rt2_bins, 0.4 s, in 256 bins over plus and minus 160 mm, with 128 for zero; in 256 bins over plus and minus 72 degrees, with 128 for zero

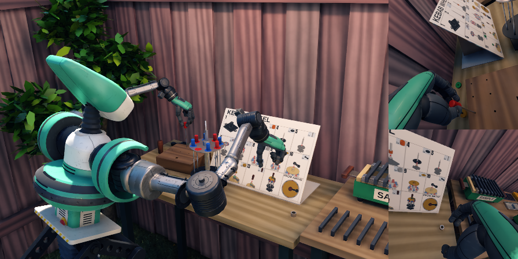R 541 -393 241, 5 16 -99, 94 -34 0, 45, tips 15 17 124, 24 76 125, 7 77 125, -10 40 66, -21 39 60. L 708 253 183, 0 0 -100, -61 79 0, 7, tips 16 -34 125, 21 -56 125, 4 -57 126, -10 -40 66, -22 -39 59. Base. Camera -529 -1230 888, 61 70 -36, 74 -67 -5

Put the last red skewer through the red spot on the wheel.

0 128 128 128 128 128 128 137 128 128 128 128 128 128 128 128 128 128 128 128 128 128 128 128 128 134 128 128 128 255 128 128 128 128 130 127 128 128 128 128 128 128 128 128 128 128 128 128
